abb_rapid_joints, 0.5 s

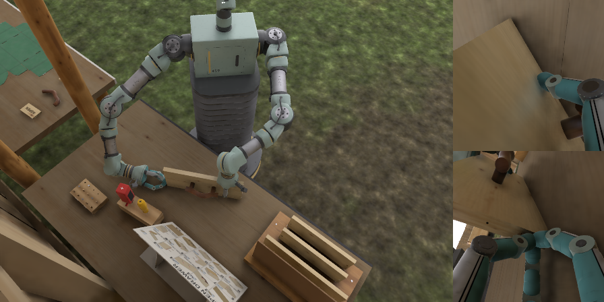R joints 54 57 -105 57 -140 -85 66, 475 -320 794, 30 94 -17, -5 -16 -99, 0, tips 0 2 140, 6 10 142, -6 10 142. L joints 79 1 -96 62 -125 95 16, 554 -41 821, 0 -1 -100, 95 -30 1, 11, tips 0 19 145, 4 -10 140, -5 -10 140. Torso joints 357. Base. Camera 1151 -135 2141, -51 7 -86, 11 99 2
T_ROB_R: MoveAbsJ [54.1,56.6,-105.5,57.0,-140.3,-84.9,66.3], vmax, fine, tool0;
T_ROB_R: g_MoveTo 0.3;
T_ROB_R: Set_thumb [0.0,1.7,140.0];
T_ROB_R: Set_index [5.9,9.8,142.4];
T_ROB_R: Set_middle [-6.0,9.6,142.5];
T_ROB_L: MoveAbsJ [79.3,1.0,-95.7,62.0,-125.2,94.6,16.5], vmax, fine, tool0;
T_ROB_L: g_MoveTo 10.9;
T_ROB_L: Set_thumb [0.0,18.8,145.0];
T_ROB_L: Set_index [4.0,-9.7,139.8];
T_ROB_L: Set_middle [-5.4,-9.7,140.5];
Set_torso [357.0];
Set_base [0.0,0.0,0.0];

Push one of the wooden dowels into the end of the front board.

T_ROB_R: MoveAbsJ [55.0,55.8,-105.6,59.2,-141.2,-81.8,65.1], vmax, fine, tool0;
T_ROB_R: g_MoveTo 4.9;
T_ROB_R: Set_thumb [0.0,16.0,129.3];
T_ROB_R: Set_index [-7.4,-4.5,132.4];
T_ROB_R: Set_middle [6.7,-4.3,132.3];
T_ROB_L: MoveAbsJ [77.7,0.3,-96.2,60.2,-125.2,93.6,15.7], vmax, fine, tool0;
T_ROB_L: g_MoveTo 42.3;
T_ROB_L: Set_thumb [0.0,-23.9,111.1];
T_ROB_L: Set_index [-28.3,16.3,98.5];
T_ROB_L: Set_middle [28.0,15.9,98.7];
Set_base [-0.1,0.1,0.0];
